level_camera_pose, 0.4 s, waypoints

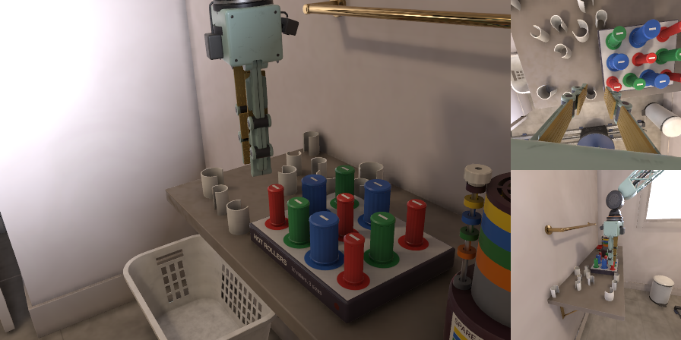R -19 294 719, 1 100 -1, 27 -1 -96, 46. Camera 439, -3 41 91, 100 7 0
R495574430501600499527499404046

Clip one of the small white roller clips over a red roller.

R476585448500600501519500402046
